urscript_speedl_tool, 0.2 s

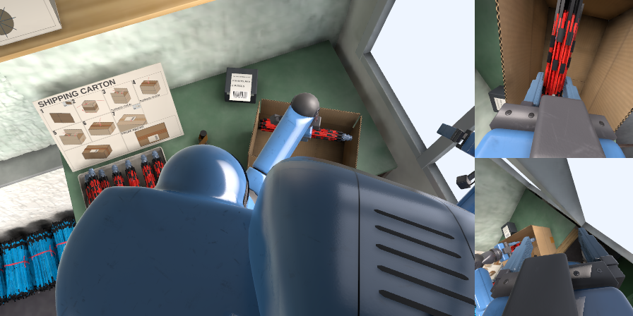R 565 969 437, -5 78 63, 88 33 -34, 94. L 215 1213 574, 15 98 13, -17 16 -97, 41. Base. Camera 1416, 0 93 37, 100 0 0

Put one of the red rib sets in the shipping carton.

speedl(in_tool([0.000, 0.000, 0.000, 0.00, 0.00, 0.00]), a=5) # right
rq_move(0) # right
speedl(in_tool([-0.024, 0.021, 0.209, -0.25, 0.00, -0.03]), a=5) # left
rq_move(171) # left
set_base([0.000, 0.000, 0.00])
